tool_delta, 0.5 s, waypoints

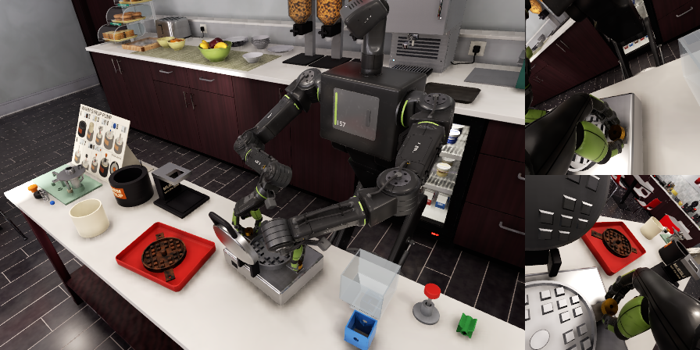R -103 741 824, 1 100 -2, -100 1 7, 20, tips 13 29 124, 24 64 124, 6 64 125, -10 43 56, -22 42 50. L 37 737 676, 1 100 0, -28 0 -96, 20, tips 15 -29 124, 23 -64 125, 6 -63 125, -10 -42 56, -22 -42 51. Base. Camera 1626, -4 54 84, 100 8 0

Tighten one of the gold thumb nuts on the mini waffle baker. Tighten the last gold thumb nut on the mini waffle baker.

R499500501501499492485t502510498i500497500m500495498r500499500l501499500 L500500500500500491485t500491498i500504499m500505498r500501500l501501501 B500500500
